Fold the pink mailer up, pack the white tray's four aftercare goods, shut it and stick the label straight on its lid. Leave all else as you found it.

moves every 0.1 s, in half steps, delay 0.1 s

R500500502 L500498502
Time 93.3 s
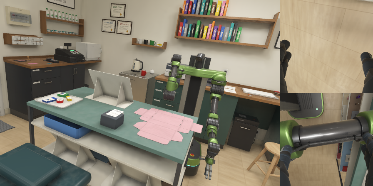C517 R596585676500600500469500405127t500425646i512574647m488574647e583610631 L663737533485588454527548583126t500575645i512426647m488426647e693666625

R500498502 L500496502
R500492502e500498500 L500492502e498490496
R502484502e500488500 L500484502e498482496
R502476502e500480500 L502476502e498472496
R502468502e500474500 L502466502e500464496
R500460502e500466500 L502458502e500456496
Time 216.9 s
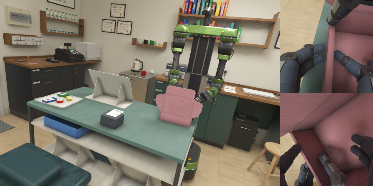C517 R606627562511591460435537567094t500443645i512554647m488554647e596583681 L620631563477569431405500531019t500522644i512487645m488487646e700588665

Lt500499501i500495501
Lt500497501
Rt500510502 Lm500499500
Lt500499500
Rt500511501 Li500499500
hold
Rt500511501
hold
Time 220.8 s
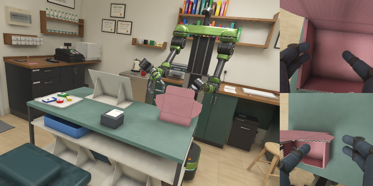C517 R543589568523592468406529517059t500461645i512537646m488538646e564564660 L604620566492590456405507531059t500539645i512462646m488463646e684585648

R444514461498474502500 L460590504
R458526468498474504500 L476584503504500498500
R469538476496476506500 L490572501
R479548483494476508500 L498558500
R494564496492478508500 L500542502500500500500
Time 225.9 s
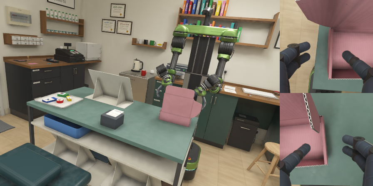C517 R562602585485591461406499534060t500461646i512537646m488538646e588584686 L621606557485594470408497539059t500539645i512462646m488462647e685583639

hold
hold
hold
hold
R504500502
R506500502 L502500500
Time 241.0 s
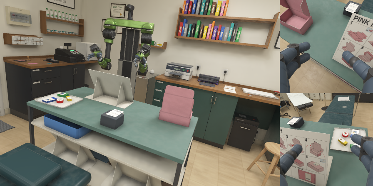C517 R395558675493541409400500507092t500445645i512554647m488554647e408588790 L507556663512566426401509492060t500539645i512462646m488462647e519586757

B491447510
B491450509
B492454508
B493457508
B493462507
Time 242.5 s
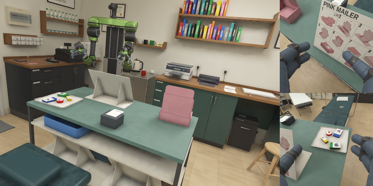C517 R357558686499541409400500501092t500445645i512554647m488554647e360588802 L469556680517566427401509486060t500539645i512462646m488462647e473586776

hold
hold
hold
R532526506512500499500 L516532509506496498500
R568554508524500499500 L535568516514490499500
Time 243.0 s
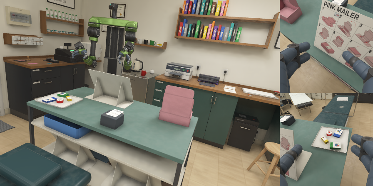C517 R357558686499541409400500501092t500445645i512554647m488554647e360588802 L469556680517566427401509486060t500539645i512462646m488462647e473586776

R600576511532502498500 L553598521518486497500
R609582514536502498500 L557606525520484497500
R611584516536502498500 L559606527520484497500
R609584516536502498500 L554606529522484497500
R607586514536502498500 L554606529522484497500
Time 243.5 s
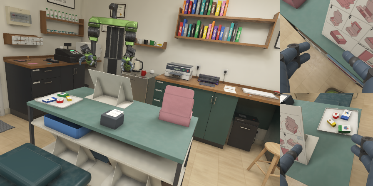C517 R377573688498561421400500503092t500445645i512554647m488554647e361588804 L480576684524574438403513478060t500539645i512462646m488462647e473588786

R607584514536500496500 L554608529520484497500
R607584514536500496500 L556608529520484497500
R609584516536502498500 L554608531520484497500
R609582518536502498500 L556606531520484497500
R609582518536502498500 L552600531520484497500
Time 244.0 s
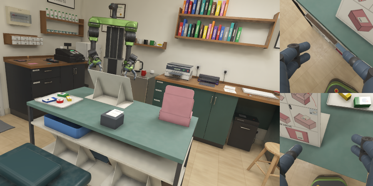C517 R399592691498579439400501505092t500445645i512554647m488554647e363588800 L491598690532582453407519470060t500539645i512462646m488462647e471588796

R609582518536502498500 L537572524
R609584516534502498500 L519538515
R609582516534504498500 L506512506502498498500
R603578518532504498500
R573556514524502499500
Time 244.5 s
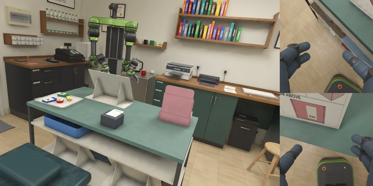C517 R422609694497592460400500508092t500445645i512554647m488554647e368587792 L498610694536585461409522466060t500539645i512462646m488462647e470588799

R540530510
hold
hold
R498498502500500498500
R498498502
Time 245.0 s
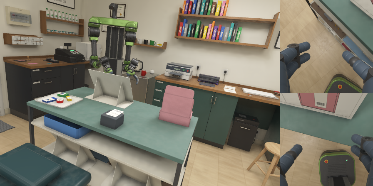C517 R429615696497595468400500508092t500445645i512554647m488554647e372585787 L498610694536585461409523466060t500539645i512462646m488462647e470588799

B501497500
B504489498
B508477496
B512465494
B515455493
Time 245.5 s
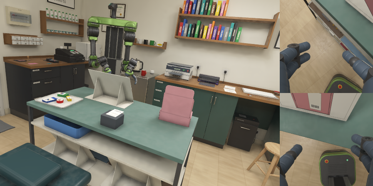C517 R423615694497595468400499509092t500445645i512554647m488554647e367586786 L492610692535585461409522466060t500539645i512462646m488462647e466588798

B518446492
B520440491
B521437490
B521438490
B520440490
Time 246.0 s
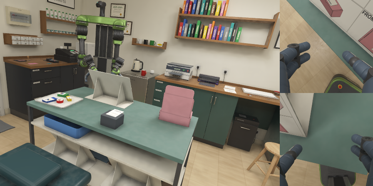C517 R387615687496595468401500512092t500445645i512554647m488554647e337586782 L455610682534585460408523469060t500539645i512462646m488462647e436588790

B518445491
B516451492
B513461494
B510471496
B506484497
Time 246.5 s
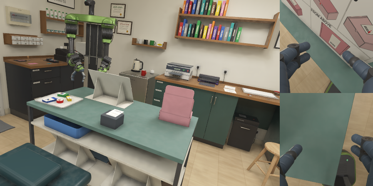C517 R356615682496595468401501515092t500445645i512554647m488554647e308586778 L424609676534585459407523472060t500539645i512462646m488462647e407588783

hold
hold
hold
hold
hold
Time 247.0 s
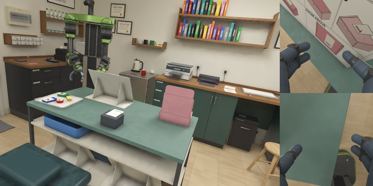C517 R355615682495595468401500515092t500445645i512554647m488554647e304586777 L423610675533585459407522472060t500539645i512462646m488462647e403588782

hold
hold
hold
hold
R494500460t500497500i500503500m500503500
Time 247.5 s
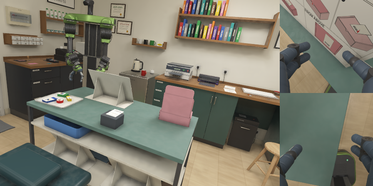C517 R354615682495595469401500515092t500445645i512554647m488554647e304586777 L422610675533585459407523472060t500539645i512462646m488462647e403588782

R487500417
R479500381m500502500
R477500371
R477498371500500500500
R477496373
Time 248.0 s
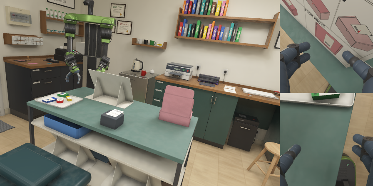C517 R351616663495595469401500515097t500443645i512556647m488556647e307582765 L422610675533585459407523472060t500539645i512462646m488462647e403588782

R477496373500500500500
R477496373
R475494372
R475494378
R483494415
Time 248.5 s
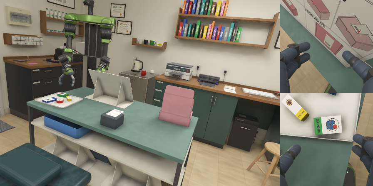C517 R346615636495595470401500515097t500442645i512556647m488556647e310569742 L422610675533585459407523472060t500539645i512462646m488462647e403588782

R488496455
hold
hold
hold
hold
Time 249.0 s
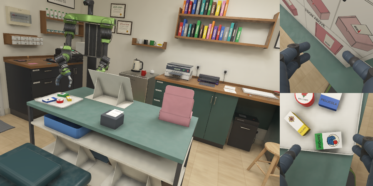C517 R345615628495595469401500515097t500442645i512556647m488556647e310561732 L422610675533585459407523472060t500539645i512462646m488462647e403588782

hold
hold
R498498502
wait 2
R498542504500502500500
R498584506
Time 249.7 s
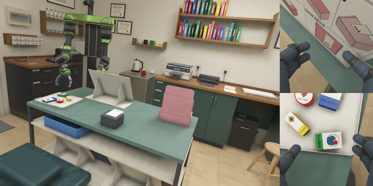C517 R345615628495595469401500515097t500442645i512556647m488556647e310561732 L422610675533585459407523472060t500539645i512462646m488462647e403588782

R498602508
R498588506
R500570504
R500560504
R500540504
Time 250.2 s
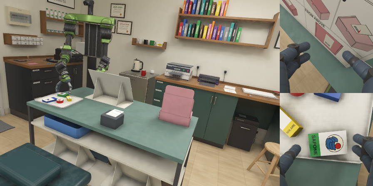C517 R344632628495595470401500516097t500442645i512556647m488556647e310559730 L422610675533585459407523472060t500539645i512462646m488462647e403588782

R498522504
hold
hold
hold
Rt500504500i500496500m500496500
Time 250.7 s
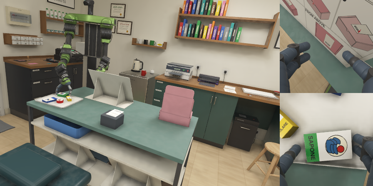C517 R345637628495595469401500516097t500442645i512556647m488556647e311556728 L422610675533585459407523472060t500539645i512462646m488462647e403588782

Rt500505500i500495500m500495500
Rt500505500i500495500m500495500
Rt500505500i500495500m500494500
Rt500505500i500495500m500494500
Rt500505500i500495500m500494500
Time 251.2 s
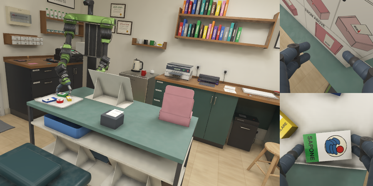C517 R344637628494595469401499516086t500449645i512550647m488553646e311556728 L422610675533585459407523472060t500539645i512462646m488462647e403588782

Rt500505500i500495500m500493501
Rt500505500i500495500
Rt500501500i500499500m500494501
Rt500499500
hold
Rm500495500
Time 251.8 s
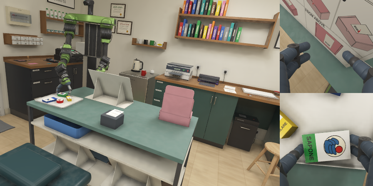C517 R344637628494595469401499516079t500452645i512548646m488549646e311556728 L422610675533585459407523472060t500539645i512462646m488462647e403588782

hold
Rm500495500
Rm500494500
hold
Rm500499500
Rt500507500i500495500m500495501
Rt500514499i500490500m500490500
Rt500517499i500487500m500486500
Rm500485500
Rt500516498i500485499m500484499
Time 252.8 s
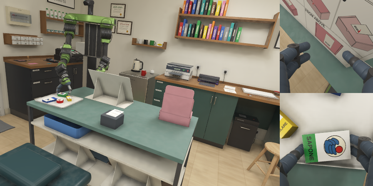C517 R344637628494595469401499516075t500455645i512547647m488547646e311556728 L422610675533585459407523472060t500539645i512462646m488462647e403588782

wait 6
R500456502 L457488512498496502500t500495500i500505500m500505500
R498412504 L415480519496490504500
R485380513498502500500 L377476517494488506500t500495500i500505500m500505500
R464378530498504502500 L364480505494486508500i500502500m500502500
R437400551498508506500 L363490484494486508500t500490498i500507499m500507499
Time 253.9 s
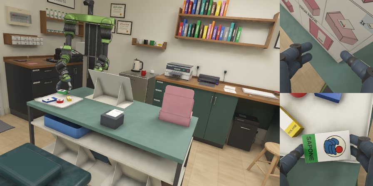C517 R344627628495595469401500516075t500455645i512546647m488546646e310561732 L412608676533585459408521468051t500535645i512467646m488466647e403588786

R416424566498510508500 L368498463493486510500t500497500i500502500m500502500
R400450579497512510500 L377506439493486510500t500501500
R393466586495512512500 L390510422495488510500t500504501
R389476590495512512500 L405514403495490510500i500499500
R389482592495512512500 L422516392497490510500m500499500
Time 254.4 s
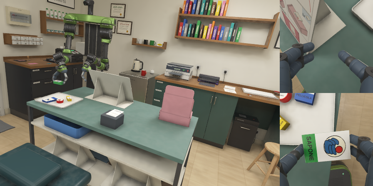C517 R328611641488594467403495522075t500455645i512546647m488546646e303573747 L386607668533585459410515458045t500531645i512470646m488469646e403588777

R387486592497514512500 L436518380497490510500
R389488592497514512500 L449516375497492510500
R389490592497514514500 L457516369497492512500
R389490592495514514500 L463514368499494512500
R389492594495514514500 L467512366499494512500
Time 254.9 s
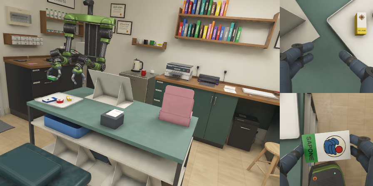C517 R306608659478591466406489531075t500455645i512546647m488546646e297583766 L372611644530587460413508452046t500532645i512469646m488469646e396585754

R389492594495514512500 L473510364501494512500
R391492594495514512500 L475510364501494512500
R391490594497514512500 L479508371501494512500
R391490594497514514500 L487504407
R397490588497512514500 L495500450
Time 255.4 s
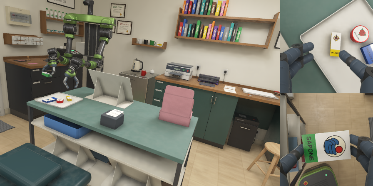C517 R283607678468588465410483540075t500455645i512546647m488546646e293587784 L365614616525589463415502447046t500532645i512469646m488469646e390573729

R426494566497510510500
hold
R487498515
hold
hold
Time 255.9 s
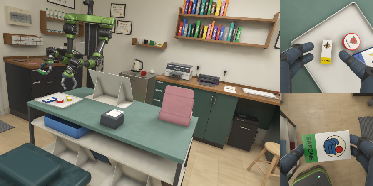C517 R269605690461585466414479546075t500455645i512546647m488546646e294588794 L364614610524590463415501447046t500532645i512469646m488469646e389569723

hold
hold
L502498504
R502496504
hold
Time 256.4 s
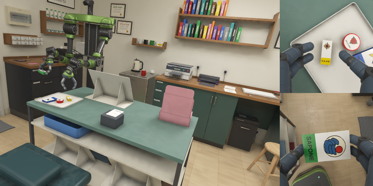C517 R269606690460585466414478546075t500455645i512546647m488546646e294588794 L364615610524590463415501447046t500532645i512469646m488469646e389569723

hold
hold
hold
L498542504
L496584506500502502500
L496602506
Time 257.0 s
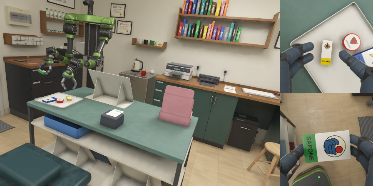C517 R269605690460585466414478546075t500455645i512546647m488546646e294588795 L365616610524590463415500447046t500532645i512469646m488469646e389569723

L498588504
L500570502498500500500
L500560502
L500542504
hold
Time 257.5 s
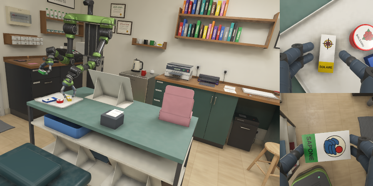C517 R269605690460585466414478546075t500455645i512546647m488546646e294588795 L364635610523590463415500447046t500532645i512469646m488469646e388568722

hold
hold
hold
Lt500495500i500505500m500504500
hold
Lt500495500m500504500
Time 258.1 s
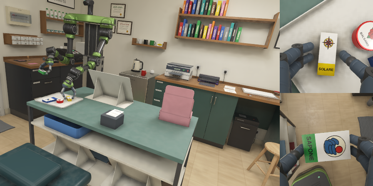C517 R269605690460585466414478546075t500455645i512546647m488546646e294588795 L364636610523590462415500448045t500531645i512470646m488469646e388568722

Lt500495500i500505500m500504500
Lt500495500m500504500
Lt500495500i500504500m500504500
Lt500495500i500504500m500504500
Lt500495500i500504500m500504500
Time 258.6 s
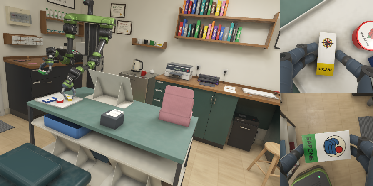C517 R269605690460585466414478546075t500455645i512546647m488546646e294588794 L364636610523590463415500448031t500523645i512477646m488472646e388568722

Lt500501500i500499500m500504500
Lt500501500m500504501
Lm500504501
Li500501500m500504500
Lm500506500
hold
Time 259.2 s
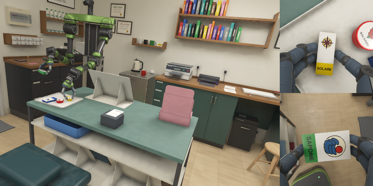C517 R269605690460585466414478546075t500455645i512546647m488546646e294588794 L364636610523590463415500448029t500523646i512476647m488477647e388568722

Lt500495498i500502499m500502499
Lt500489496i500507498m500506498
Lt500484495i500511497m500510497
Lt500485495i500511497m500512497
Lm500513496
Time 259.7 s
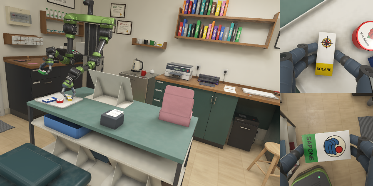C517 R269605690460585466414478546075t500455645i512546647m488546646e294588794 L364636610523590463415500448025t500520645i512478646m488478646e388568722

Lt500487495i500512496
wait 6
R546494497502494496500 L500454502
R591488493505488490500 L502410504
R629484489505484486500 L507378516500502500500t500489496i500510497m500511497
R641482492505482484500 L514380539500504498500t500491497i500509497m500509497
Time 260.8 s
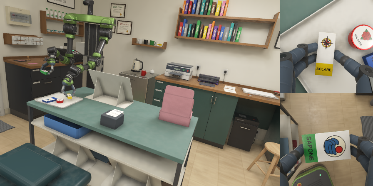C517 R277605689464587466412480543075t500455645i512546647m488546646e294588794 L364629610523590462415500448025t500520645i512478646m488478646e388569723

R645484492507482484500 L524398571500508496500t500489496i500510497m500511497
R645484492507482484500 L531416600502510494500t500488496i500511497m500512497
R645484490507482482500 L537434620502512492500t500487495m500512496
R645484490507482482500 L541448630503514490500
R645482490507482482500 L543458635503514490500
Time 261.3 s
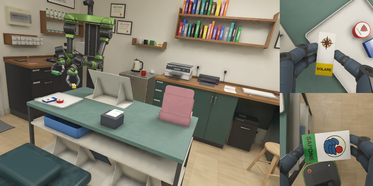C517 R307602686478591466406488531075t500455645i512546647m488546646e295588788 L369610626523589461412503453025t500520645i512478646m488478646e392577736

R645482492507482482500 L545464637503516490500
R645482492505484482500 L549468637503516490500
R637482491505484484500 L551470637503516490500
R598486495505488488500 L557472635503514490500
R554492499 L561474632503514490500
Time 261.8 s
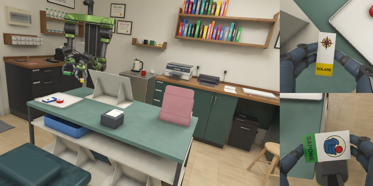C517 R336598684492595469402498519075t500455645i512546647m488546646e300586779 L379603654525588459407509463025t500520645i512478646m488478646e399586758

L569478628503514488500
L577480622505514488500
L590482613505514488500
L601484602503514488500
L611488592503514488500
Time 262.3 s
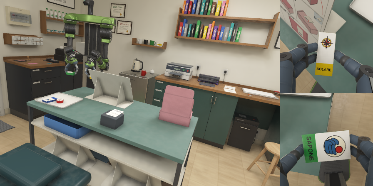C517 R341598684494595470401499517075t500455645i512546647m488546646e302585776 L394598678527587458405516473025t500520645i512478646m488478646e404588780

L610490584503512488500
L581494561503508490500
L544496534
hold
Lt500492498i500508498m500509498
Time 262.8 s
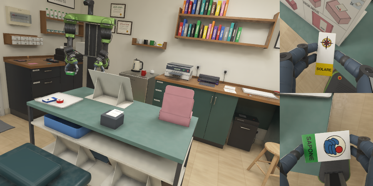C517 R341598684494595470401500517075t500455645i512546647m488546646e302585776 L411597691529585457405522480025t500520645i512478646m488478646e402587794

hold
hold
B499502500
B497509498
B495520496
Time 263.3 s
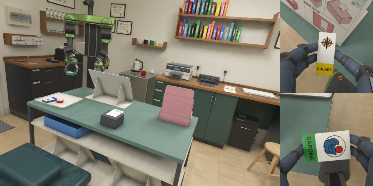C517 R341598684494595470401500517075t500455645i512546647m488546646e302585776 L412597691530585457405523480025t500521645i512478646m488478647e402587794

B492531495
B489541494
B486549492
B484556491
B483560490
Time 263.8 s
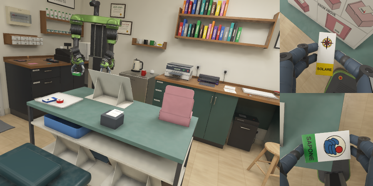C517 R358598686494595470402500519075t500455645i512546647m488546646e319585779 L429597692529585457404523482025t500521645i512478646m488478647e419587794

B482563489
B482565489
B482565490
B483563490
B484559490
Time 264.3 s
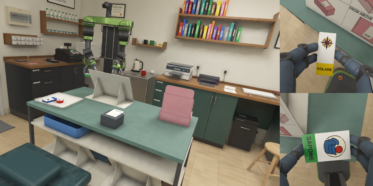C517 R388598689492595470403499523075t500455645i512546647m488546646e352585783 L459597692527585455404523485025t500521645i512478646m488478647e452587795

B485553491
B487545493
B490536494
B493526496
B496516497
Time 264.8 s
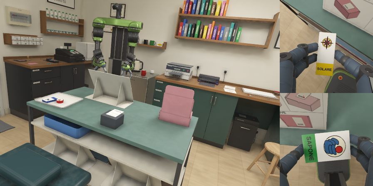C517 R411598691491595470403499526075t500455645i512546647m488546646e378585786 L482597692525585455403522488025t500521645i512478646m488478647e479587795

hold
B500504500
B501506500
B502512499
B503517499
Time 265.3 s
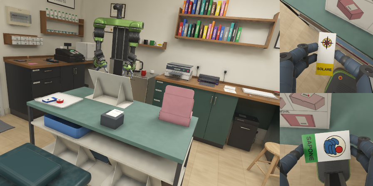C517 R413598690492595470403500526075t500455645i512546647m488546646e383585786 L484597691526585454403523489025t500521645i512478646m488478647e484587794

B503522499
B504526499
B504531498
B505535498
B506539498
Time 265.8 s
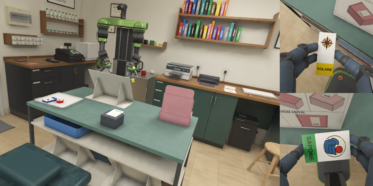C517 R425598685491595470404500527075t500455645i512546647m488546646e394585781 L496597685525585454403523489025t500521645i512478646m488478647e495587789

B507542498
B508546498
B508550498
B508554497
B509557497
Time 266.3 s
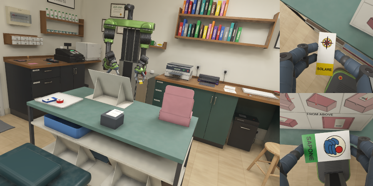C517 R446598675491595470404500527075t500455645i512546647m488546646e415585772 L517597675525585454403523490025t500521645i512478646m488478647e516587779

B510559497
B510562497
B510564497
B510566497
B511568496
